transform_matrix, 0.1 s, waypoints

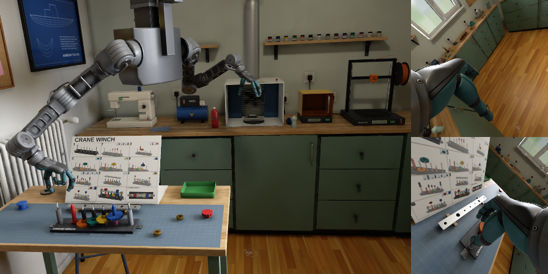R 62 -631 138, -1 -1 -100, 66 75 -1, 48, tips 15 15 124, 24 79 125, 7 78 125, -10 40 66. L 303 439 354, 0 0 -100, -100 0 0, 96, tips 15 12 123, 21 -106 124, 4 -106 125, -13 -107 122. Base. Camera 1228 -1243 660, -57 77 -28, 81 58 -5
right matrix: -0.753 0.658 -0.006 0.062 0.658 0.753 -0.005 -0.631 0.001 -0.008 -1.000 0.138; gripper: 0.048; thumb: 0.015 0.015 0.124; index: 0.024 0.079 0.125; middle: 0.007 0.078 0.125; ring: -0.010 0.040 0.066
left matrix: 0.000 -1.000 0.000 0.303 -1.000 0.000 0.000 0.439 0.000 0.000 -1.000 0.354; gripper: 0.096; thumb: 0.015 0.012 0.123; index: 0.021 -0.106 0.124; middle: 0.004 -0.106 0.125; ring: -0.013 -0.107 0.122
base: 0.000 0.000 0.000

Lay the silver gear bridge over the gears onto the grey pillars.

right matrix: -0.887 0.463 -0.003 0.078 0.463 0.887 -0.002 -0.603 0.002 -0.003 -1.000 0.123; gripper: 0.047; ring: -0.010 0.040 0.065
left matrix: 0.000 -1.000 0.000 0.303 -1.000 0.000 -0.001 0.439 0.001 0.000 -1.000 0.353
base: 0.000 -0.001 0.000
